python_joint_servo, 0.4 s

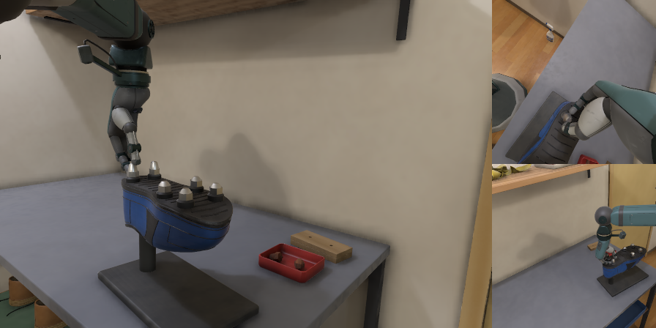R joints -58 29 64 87 -39, 346 433 216, 7 -60 -80, -9 79 -60, 11, tips 14 28 124, 16 65 125, 7 44 71. Torso joints 468. Base. Camera 209 -186 328, 51 84 -17, 86 -51 4
arm.servo_j([-1.004, 0.508, 1.109, 1.524, -0.678])
arm.gripper.move(0.011)
arm.move_thumb(0.014, 0.028, 0.124)
arm.move_index(0.016, 0.065, 0.125)
arm.move_middle(0.007, 0.044, 0.071)
torso.move(0.468)
base.move(0.000, 0.000, 0.000)

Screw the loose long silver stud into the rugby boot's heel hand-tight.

arm.servo_j([-1.056, 0.418, 1.246, 1.476, -1.511])
arm.gripper.move(0.012)
arm.move_thumb(0.015, 0.027, 0.124)
arm.move_middle(0.007, 0.044, 0.073)
